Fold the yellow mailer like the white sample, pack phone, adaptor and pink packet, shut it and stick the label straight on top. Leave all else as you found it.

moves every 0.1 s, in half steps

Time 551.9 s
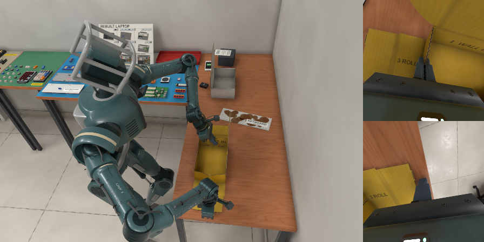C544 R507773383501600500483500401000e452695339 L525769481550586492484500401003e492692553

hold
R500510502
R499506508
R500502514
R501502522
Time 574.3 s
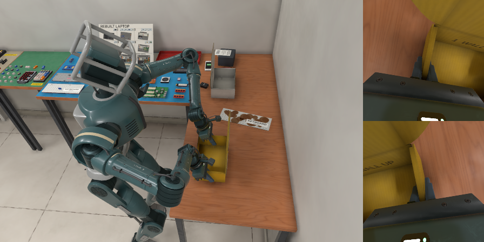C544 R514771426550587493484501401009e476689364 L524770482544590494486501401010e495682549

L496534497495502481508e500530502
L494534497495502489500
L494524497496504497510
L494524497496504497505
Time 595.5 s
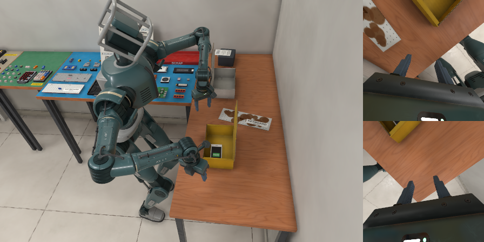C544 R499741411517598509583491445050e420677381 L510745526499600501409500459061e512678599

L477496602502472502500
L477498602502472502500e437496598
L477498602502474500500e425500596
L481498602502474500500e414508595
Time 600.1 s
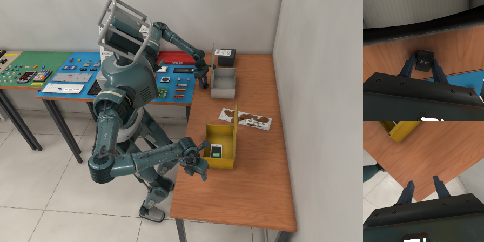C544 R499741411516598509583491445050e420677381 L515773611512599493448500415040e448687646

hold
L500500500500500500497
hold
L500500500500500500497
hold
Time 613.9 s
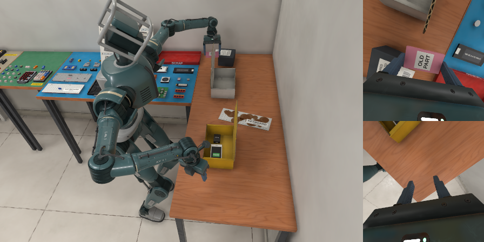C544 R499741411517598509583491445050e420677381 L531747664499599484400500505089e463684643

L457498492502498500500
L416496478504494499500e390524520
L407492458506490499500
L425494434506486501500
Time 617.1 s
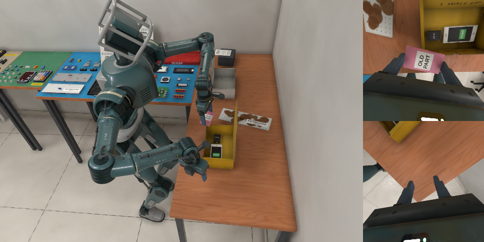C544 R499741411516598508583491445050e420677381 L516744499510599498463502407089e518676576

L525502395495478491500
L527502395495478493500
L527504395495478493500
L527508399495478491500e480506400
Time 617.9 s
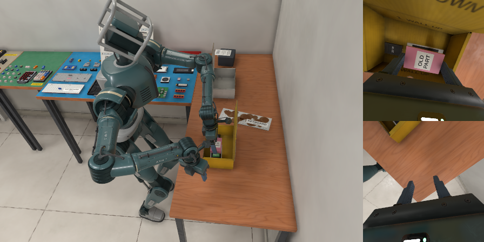C544 R499741411516598509583491445050e420677381 L524759467518598497486500401089e513686541

L502576502
L502556502e495526493
L502530500
L500510500500498500513
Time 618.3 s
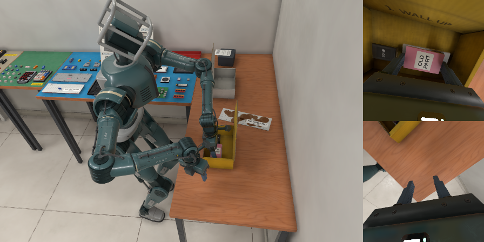C544 R499741411517598509583491445050e420677381 L524770467519598497485500401089e512692540

hold
L500498502500500500500
hold
L502500500
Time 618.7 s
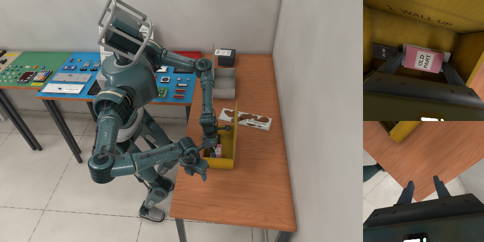C544 R499741411516598509583491445050e420677381 L524769467519598497486500401102e512692540

hold
hold
hold
L500456500
L500412502500502500460
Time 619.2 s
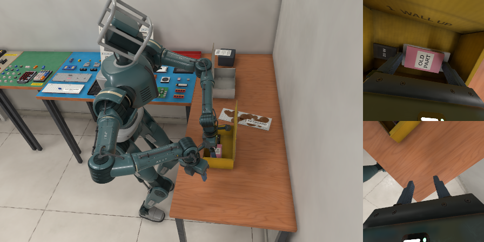C544 R499741411516598509583491445050e420677381 L524766467519598497486500401102e512691540

L501394508500504500460
R503496505500498500476 L501404520502510500460e510440528
R518476529498494502500 L500430538502522500460
R537454554497488506500 L500460555502532498500
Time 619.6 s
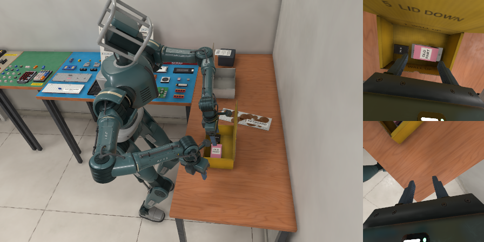C544 R500739413516598508584491446040e423676381 L524746471519598496477500403072e515679547

R545444569495484507500 L503480565504534499500
R547444569495482507500e583458528 L503488565504536501500
R545444567497482506500e578456534 L501490565504536501500
R545444567497484506500e577460539 L501492565504536501500
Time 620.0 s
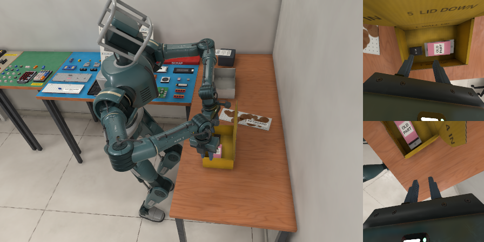C544 R510727428510599507590494458026e440668387 L524743485518598493452503412050e518676562

R543446567497484506500e573464543 L501492563504536499500
R545444567497484506500 L501490563504536499500
R545444567495484505500 L501490565504536501500
R545444569495484505500 L501490565504536501500
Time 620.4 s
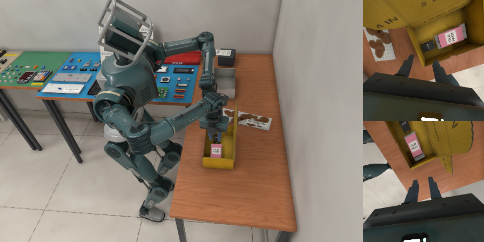C544 R519715442504600504595497469026e456660397 L524741499516598491431505428050e517674577

R545444569497482506500 L501490565504536499500e488490569
R543446565497482506500 L499490563504536499500e485488564
R547448563495484505500 L501490563504536501500
R554452558495486505500 L501488563504536501500
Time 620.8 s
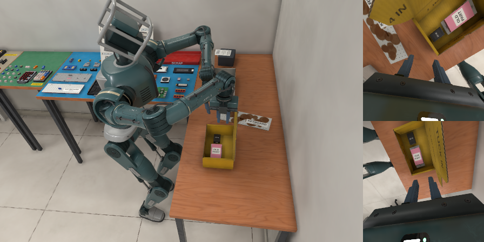C544 R529703456500600502598501481026e469654412 L524738513514598490414508450050e514673592

R570468534497490504500e551490582 L501488563504536499500
R580486508e544502575 L500490559504534499500
R555496496 L501496536502522500500
hold
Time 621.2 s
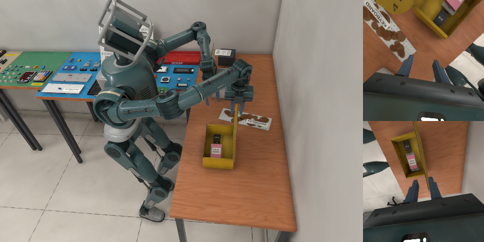C544 R543698460497600500599503486026e478654428 L524736524513599489405509471050e509673604

hold
hold
R500500498500500500500 L500500500
hold
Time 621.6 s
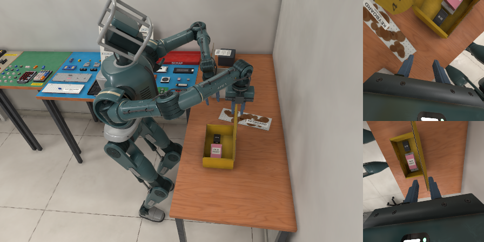C544 R543698460498600500599502486026e478654428 L524737524512599489405509471050e509673604

R500520498
R500554498
R500572498
R500566498
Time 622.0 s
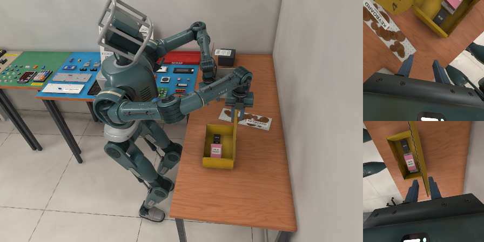C544 R543708460498600500599502486026e479658425 L524736524512599489405509471050e509673604

R500542500
R500518500
hold
hold
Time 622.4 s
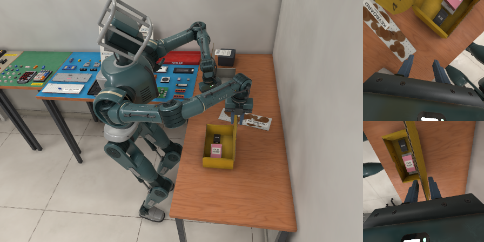C544 R543713460498600500599502486026e479661424 L524736524512599489405509471050e509673604

R500500500500500500474
hold
hold
hold
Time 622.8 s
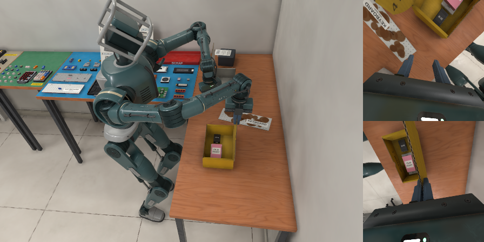C544 R543713460498600500599502486003e479661424 L524736524512599489405509471050e509673604

hold
hold
R500500500500500498500
R498500500498500488500e484486482
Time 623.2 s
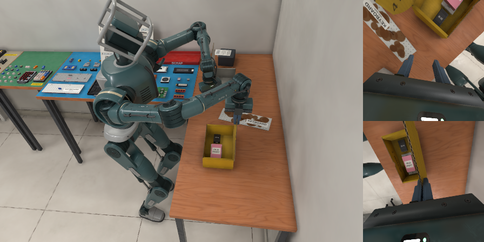C544 R544713460499600500599501486002e479661424 L524736524512599489405509471050e509673604

R496502499496500475500
R496504499494500469500
R496506499495500467500
R496506499494500469500
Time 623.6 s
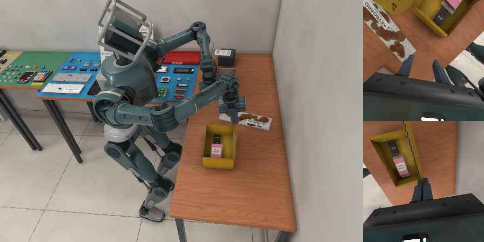C544 R542713460522598497597478486002e473658416 L524736524512599489405509471050e509673604

R496506497494500469500
R498508498495500467500e473488474
R498508498495500467500
R498508498495500467500
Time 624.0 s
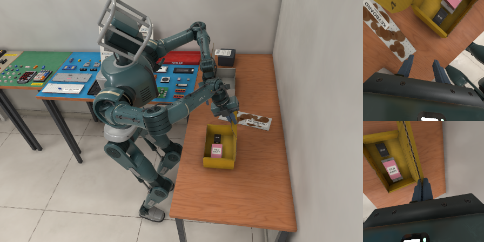C544 R541714460543590494589456487002e468655410 L524736524512599489405509471050e509673604

R500510498495500467500
R500510498495500467500
R498510498494500469500
R498510498494500469500
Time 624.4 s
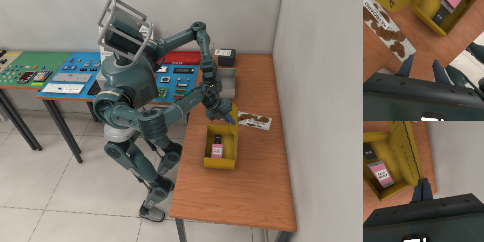C544 R540715460564577491576436489002e464656406 L524736524512599489405509471050e509673604

R500510498494500469500
R500512498494500469500
R502512498494500469500
R502512498494500469500e507522497
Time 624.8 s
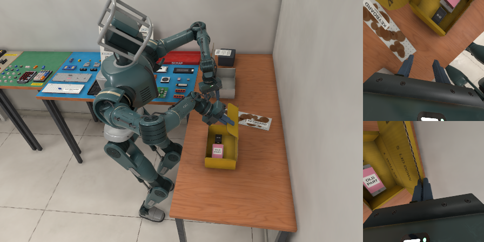C544 R539716460580559488558419491002e464660404 L524736524512599489405509471050e509673604

R502512498494500471500
R502512498494500471500
R502512498494500469500
R502514498494500469500
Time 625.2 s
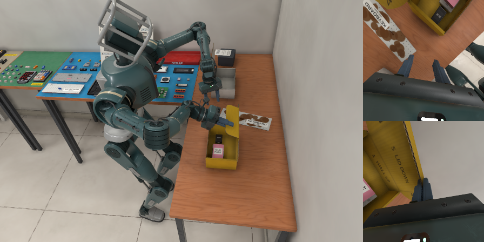C544 R539718460592538487537407494002e466666404 L524736524512599489405509471050e509673604

R502514498494500471500
R502514498494500471500
R502514498496500473500
R504510499496500483500
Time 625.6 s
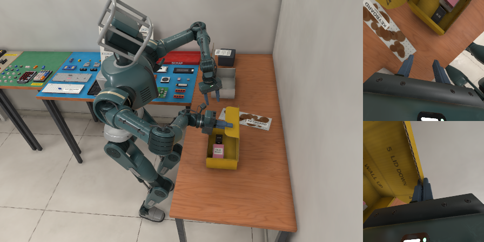C544 R539720460598517486517401497002e469675405 L524736524512599489405509471050e509673604

R496504499499500496524e504498503
R461492502501500510500
R431478500503498519500
R440482479506494525500
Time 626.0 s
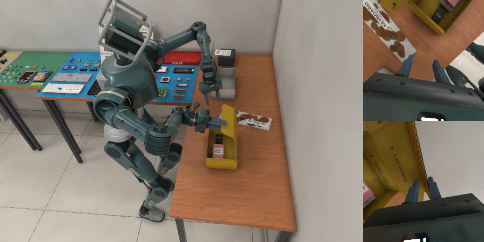C544 R530717461596525488525403496026e466672402 L524737524512599489405509471050e509673604

R470496457510488530500
R490506444512484532500e394470434
R497510439514482530500e389488441
R499510437516484531500e392502450
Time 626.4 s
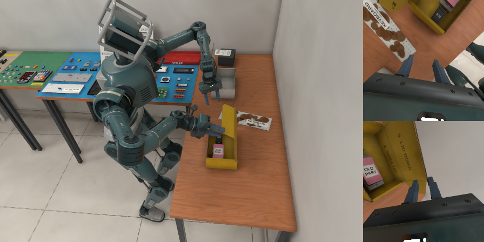C544 R527718449589546502546412491026e445667389 L524736524512599489405509471050e509673604

R499512437516484531500e406510464 L500500500
R498510443514482528500e423512475
R498508445514482528500e440508483
R501506450514484530500e467502493
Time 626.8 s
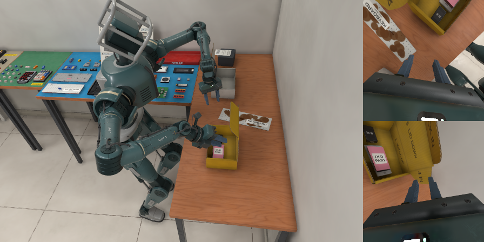C544 R527720437576562518565425489026e428669383 L524736524512599489405509471050e509673604

R504506458516486531500e486498498 L502500500498502500476
R508506471518488531500 L513492494490508501500
R513508482520492531500 L524482487477516503500
R516508490520494531500 L530478486471522504500
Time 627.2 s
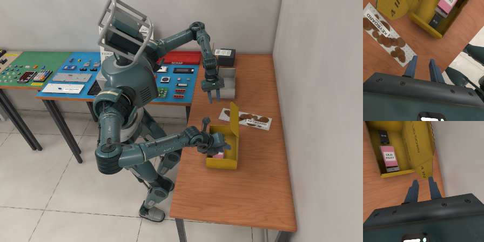C544 R529721430559574533581443485026e428668383 L528734523510597478403505478027e508674607

R515508492520494531500 L532478486469524504500
R516506490519494533500 L532478486469524504500
R516506488519494533500 L533476485469522504500
R516504490520494531500 L531474484469522504500e492514513
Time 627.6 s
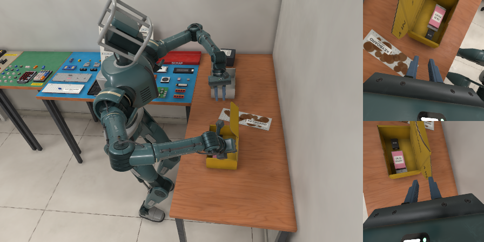C544 R533722428538580546592466483026e438669386 L534729520501590455400499495026e505679613

R516504490520494531500 L530474486469524504500
R516504488518494531500 L534474487469524504500
R516504486518494531500 L542478486471522504500
R516504486518494531500 L567484483480516501500
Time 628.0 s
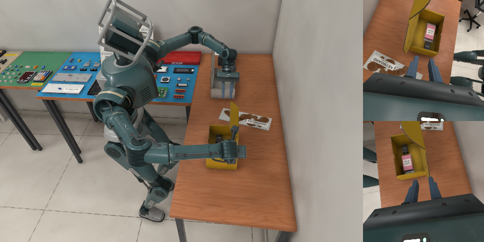C544 R536723425517579558598490484026e451671391 L543724517490578438401497512026e505683613

R516502488518496529500 L585492482490508501500
R511500492511498520500 L562498489
L525500496e508494485
R498498500500500500500
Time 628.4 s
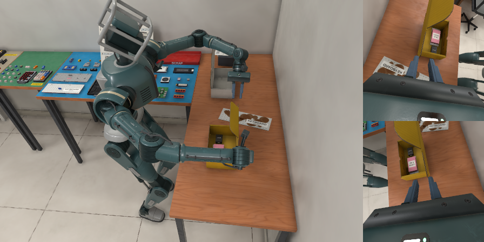C544 R538723424507577564599503486026e461674397 L554723515488576436401497515026e509685605

R498500500
R502504500 L500502498502500498500
R511516510500502498500 L506512487511498495500
R521530521499504494500e508520503 L510522473517498492500
